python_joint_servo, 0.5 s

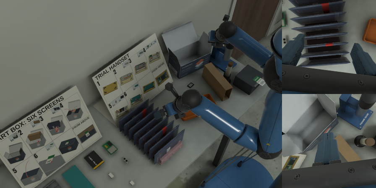R joints -20 7 107 -28 -96 -119, 539 -162 263, 41 -35 -84, -73 -68 -8, 0. L joints 18 -16 127 8 -83 146, 419 292 229, 47 0 -88, -26 -96 -14, 94. Torso joints 845. Base. Camera -84 922 1390, 45 -42 -79, -68 -73 0
right.servo_j([-0.343, 0.129, 1.867, -0.489, -1.668, -2.081])
right.gripper.move(0.000)
left.servo_j([0.317, -0.282, 2.210, 0.148, -1.455, 2.545])
left.gripper.move(0.094)
torso.move(0.845)
base.move(0.000, 0.000, 0.000)

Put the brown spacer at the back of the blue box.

right.servo_j([-0.371, -0.088, 1.867, -0.460, -1.325, -2.250])
right.gripper.move(0.063)
left.servo_j([0.316, -0.282, 2.209, 0.148, -1.455, 2.545])
